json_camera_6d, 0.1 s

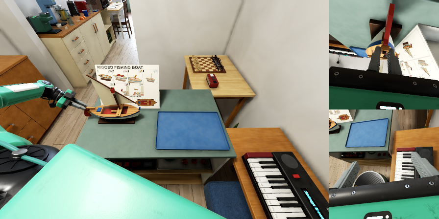R 531 126 221, -30 -7 95, 95 -7 30, 110. L -498 -16 783, 74 46 50, 0 -74 67, 15. Base. Head 23 48. Camera 685, 0 -67 -74
{"right": {"position": [0.531, 0.126, 0.221], "rotation": [-0.040, -0.995, -0.090, 0.953, -0.065, 0.296], "gripper": 0.110}, "left": {"position": [-0.498, -0.016, 0.783], "rotation": [-0.675, 0.492, 0.550, 0.005, -0.742, 0.671], "gripper": 0.015}, "base": [0.000, 0.000, 0.000], "head": [0.401, 0.837]}

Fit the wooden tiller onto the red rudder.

{"right": {"position": [0.531, 0.126, 0.221], "rotation": [-0.040, -0.995, -0.092, 0.953, -0.066, 0.296], "gripper": 0.110}, "left": {"position": [-0.498, -0.016, 0.783], "rotation": [-0.675, 0.492, 0.550, 0.005, -0.742, 0.670], "gripper": 0.000}, "base": [0.000, 0.000, 0.000], "head": [0.401, 0.837]}
